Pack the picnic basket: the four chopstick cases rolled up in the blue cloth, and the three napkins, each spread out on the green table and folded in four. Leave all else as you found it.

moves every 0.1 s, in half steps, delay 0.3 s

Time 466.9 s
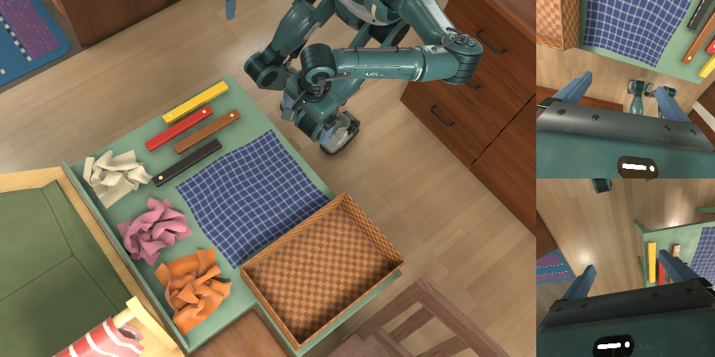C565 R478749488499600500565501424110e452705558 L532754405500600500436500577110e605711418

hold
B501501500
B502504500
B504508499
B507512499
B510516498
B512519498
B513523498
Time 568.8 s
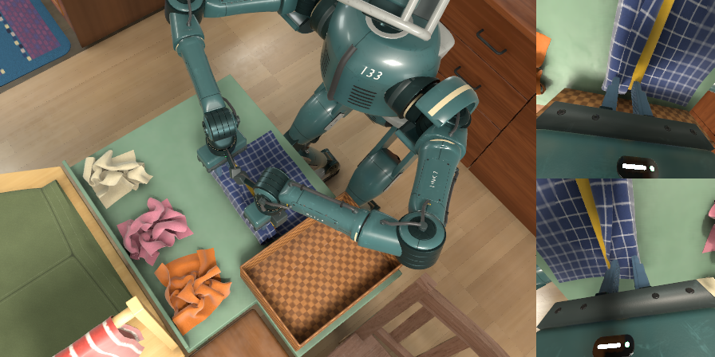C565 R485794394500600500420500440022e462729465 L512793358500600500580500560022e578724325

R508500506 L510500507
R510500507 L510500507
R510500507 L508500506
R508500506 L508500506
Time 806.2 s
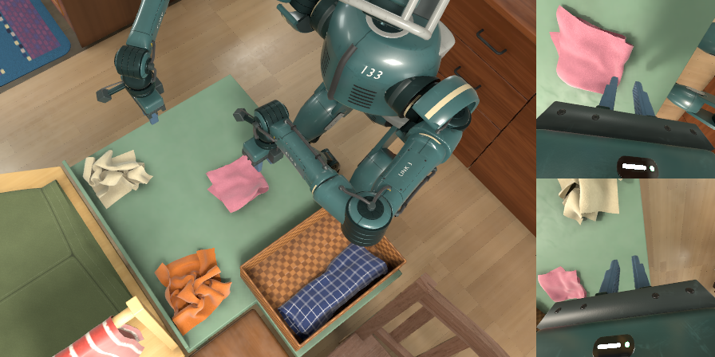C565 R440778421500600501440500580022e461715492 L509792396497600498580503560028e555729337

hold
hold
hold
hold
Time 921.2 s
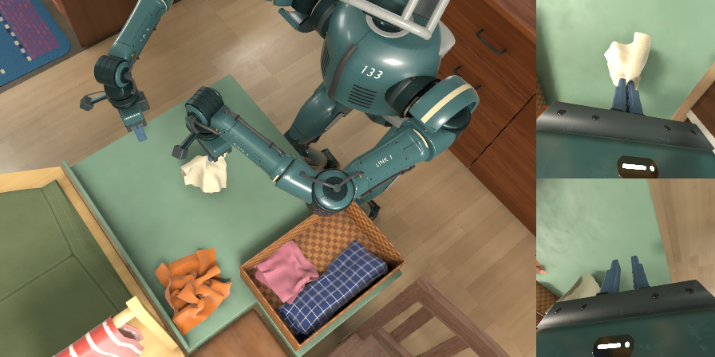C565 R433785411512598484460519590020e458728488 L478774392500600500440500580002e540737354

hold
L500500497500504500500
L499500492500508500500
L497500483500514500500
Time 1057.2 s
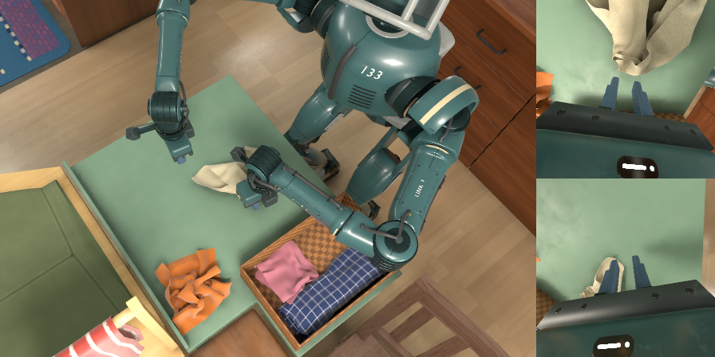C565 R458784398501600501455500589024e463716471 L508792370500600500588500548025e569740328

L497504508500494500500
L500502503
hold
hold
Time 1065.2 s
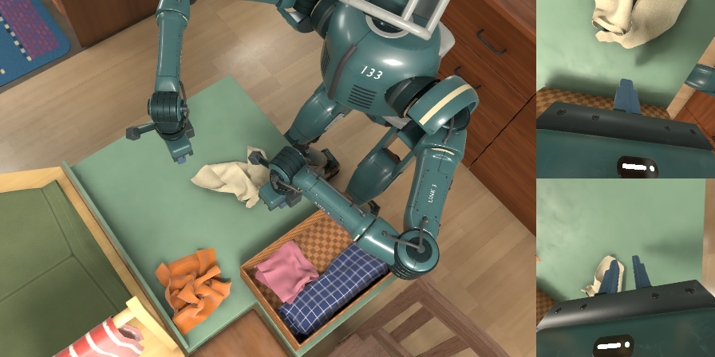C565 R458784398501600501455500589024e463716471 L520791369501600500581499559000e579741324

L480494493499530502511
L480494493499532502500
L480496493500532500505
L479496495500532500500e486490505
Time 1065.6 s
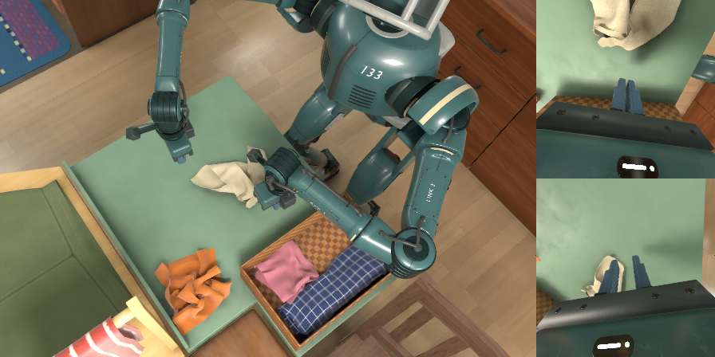C565 R458784398501600501455500589024e463716471 L517790368501600500588499547007e577741324

Re502496501 L481498496500532500503
L482498497500532500500
L484498495502532501503
L482500497500532503500
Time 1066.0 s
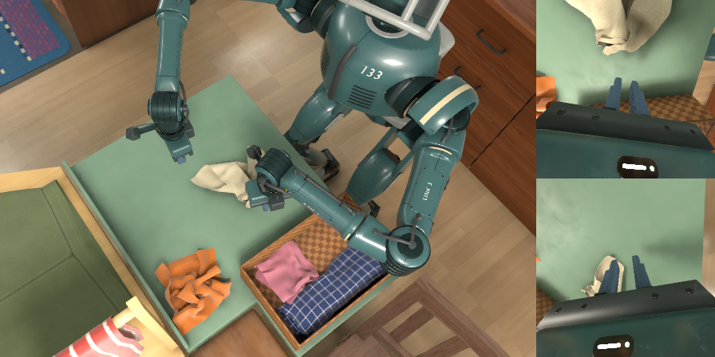C565 R458784398501600501455500589024e463717471 L513789366501600500597499524016e575740325

L484500498499530502500
L486500499500530500500
L486500499500532500500
L486502499500532500500
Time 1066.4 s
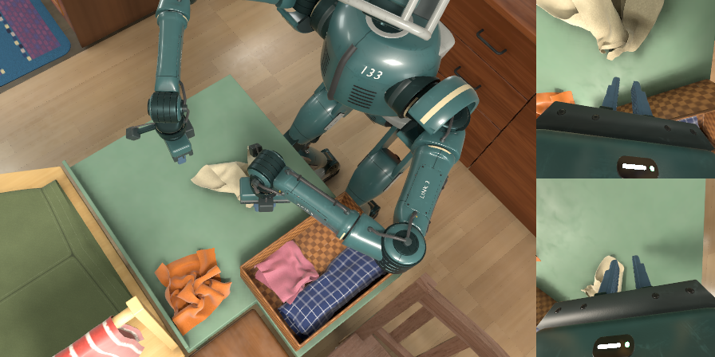C565 R458784398501600501455500589024e463716471 L509788365501600500600499500022e572739326

L486502499500532500503
L486502499500532500500
L487504501502532501500
L487506501502530501500
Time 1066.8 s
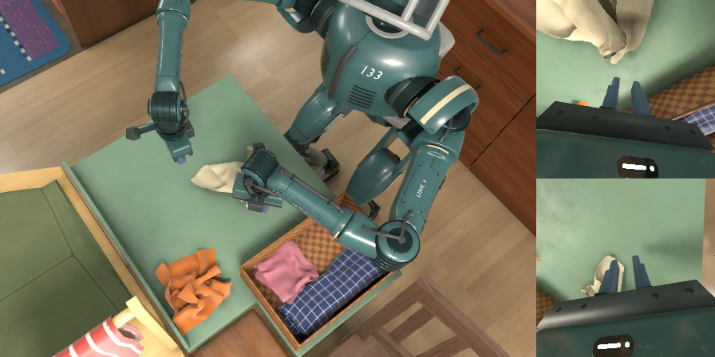C565 R458784398501600501455500589024e463716471 L506788365501600500597499476022e570739328

L487506501500532500500
L489506502499532502500
L489508502499530502500
L488510503500530500500
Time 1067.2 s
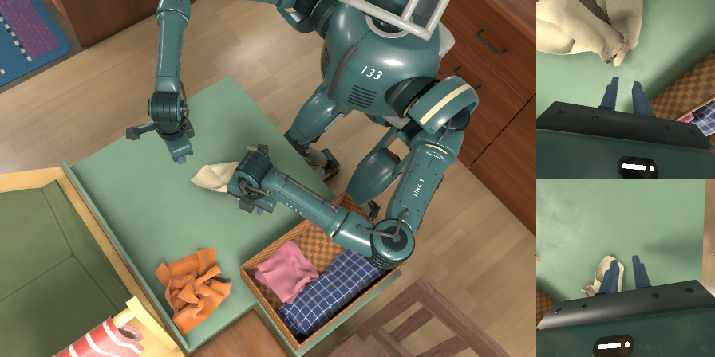C565 R458784398501600501455500589024e463716471 L503789365501600500589500454025e568740329

L489510505500530500500
L490508503500528500500
L493508502502524501500
L496506502502518501500e496494502
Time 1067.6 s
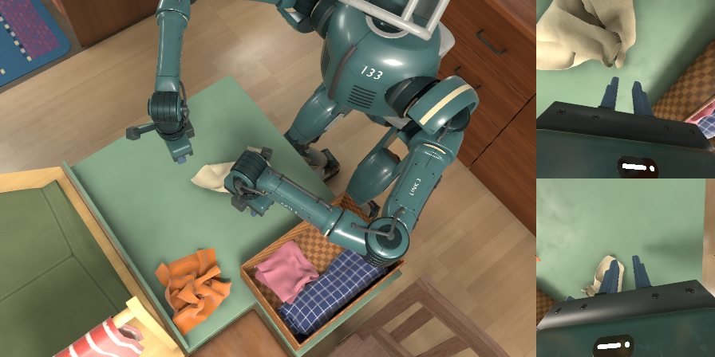C565 R458784398501600501455500589024e463716471 L500791366501600500575499434025e565741330

L497504500500510500500
hold
L499500502500502500500
hold
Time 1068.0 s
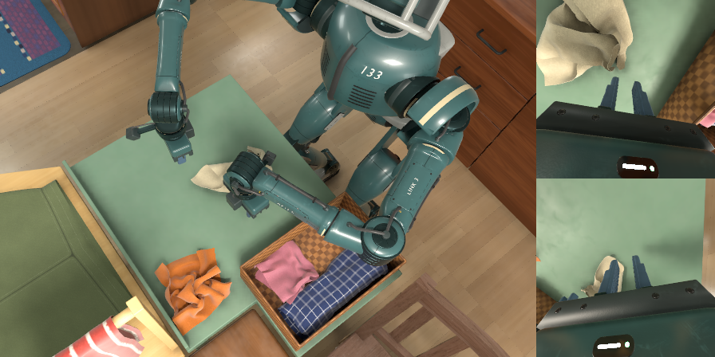C565 R458784398501600501455500589024e463716471 L499793366501600500562500421025e564741331

hold
L502500501
L505500504
L510500510
L513500517
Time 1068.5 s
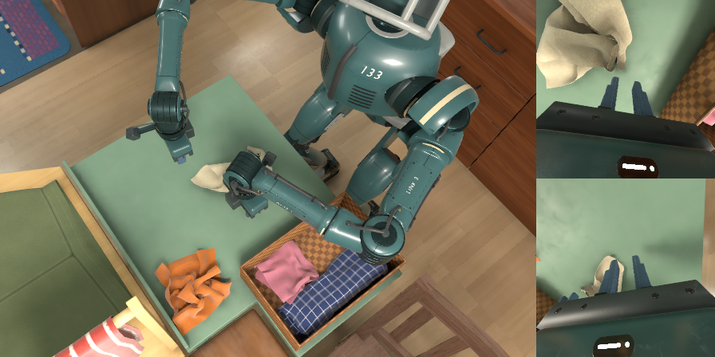C565 R458784398501600501455500589024e463716471 L498793366501600500560500420025e564741331

L515502521
L515504521
L514508518
L509514514
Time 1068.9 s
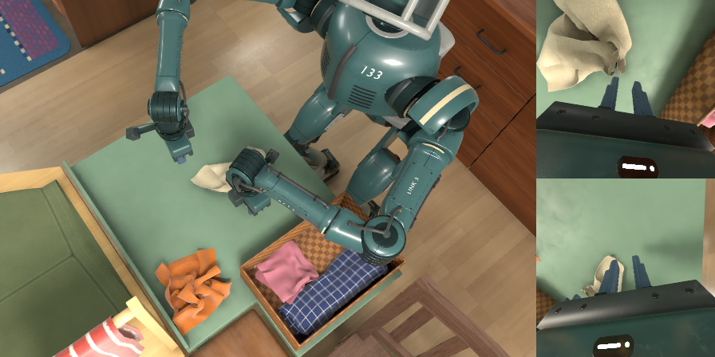C565 R458784398501600501455500589024e463716471 L500793368501600500560500420025e564741331

L504522508
L499526504
L500526503
L502522501
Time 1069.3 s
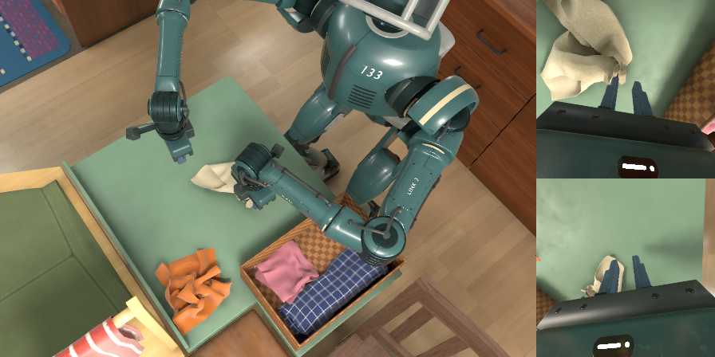C565 R458784398501600501455500589024e463716471 L503794372501600500560500420025e565742330

L500516500
L498508499
L500504500
hold
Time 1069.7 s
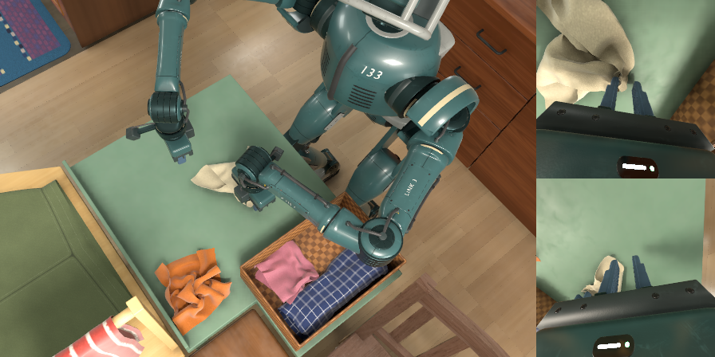C565 R458784398501600501455500589024e463716471 L503800373501600500560499420025e564745331

hold
hold
hold
L499500502500500500496
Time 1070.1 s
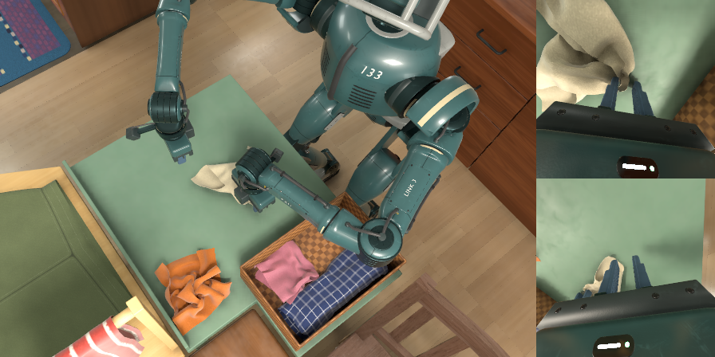C565 R458784398501600501455500589024e463716471 L503801373501600500560500420025e564746331

L498502503500500500491
L496502505
L498502503500500500494
L498500503
L498500503500500500497
L496500505
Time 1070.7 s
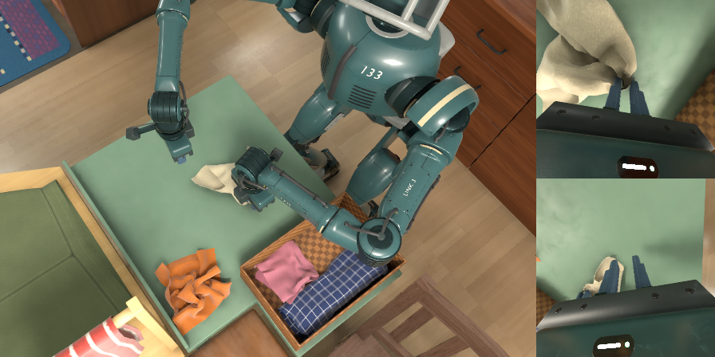C565 R458784398501600501455500589024e463716471 L502801374501600500560500420016e564746331

L496500505500500500495
L498500503
L498500503
hold
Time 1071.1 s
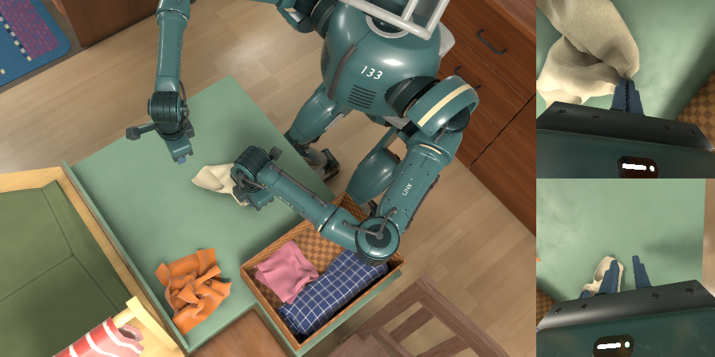C565 R458784398501600501455500589024e463716471 L502801374501600500560500420003e563746332

hold
hold
hold
hold
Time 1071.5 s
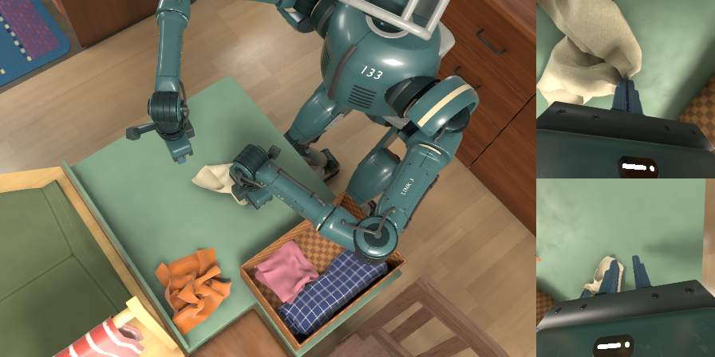C565 R458784398501600501455500589024e463716471 L501801375501600500560500420002e562746332

L501498498
L502496497
L508492493
L512488491
L517486487500498503500
L519486487
L522488487500500500500
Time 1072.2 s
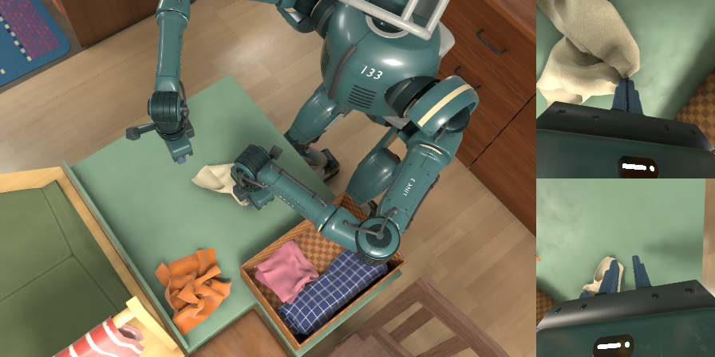C565 R458784398501600501455500589024e463716471 L502800374501600500560500420002e563746332

L522490487
L524490488
L524492491
L523494492
